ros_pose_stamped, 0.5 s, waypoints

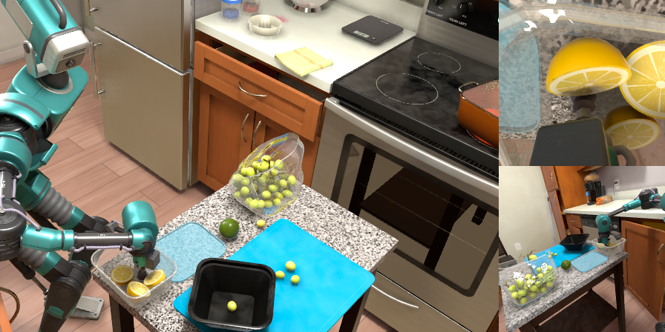R 410 -326 771, 0 0 -100, -24 -97 0, 0. Camera 697 -1186 1817, -6 79 -61, 99 13 8
pose: {position: {x: 0.4103, y: -0.3263, z: 0.7710}, orientation: {x: -0.992, y: 0.123, z: -0.001, w: 0.001}}
gripper: {position: 0.0000}

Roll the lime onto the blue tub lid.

pose: {position: {x: 0.4195, y: -0.3121, z: 0.7659}, orientation: {x: -0.993, y: 0.122, z: -0.001, w: 0.000}}
